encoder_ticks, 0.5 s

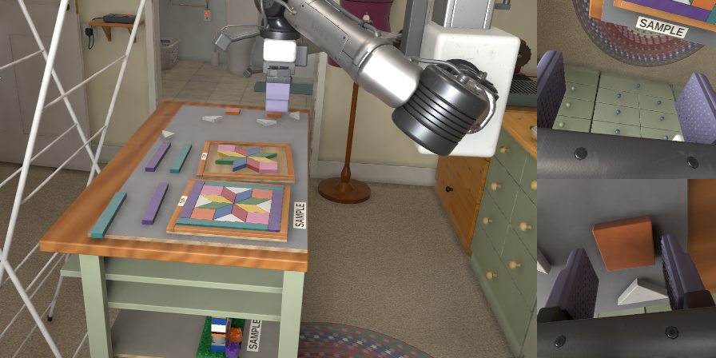R joints 80 79 -87 117 85 -85 45, 414 -418 906, 0 0 -100, -12 -99 0, 55. L joints 115 68 -87 111 109 -111 47, 419 368 1156, 0 0 -100, 0 -100 0, 94. Torso joints 270. Base. Camera 431 1311 1419, 0 -91 -41, -100 -2 5
2954,2945,1063,3384,3013,1084,2565,55,3359,2818,1062,3311,3294,785,2586,94,270,0,0,2048

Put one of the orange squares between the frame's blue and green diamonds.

2933,2941,1054,3378,2995,1107,2565,55,3359,2818,1062,3311,3294,785,2587,94,270,0,0,2048
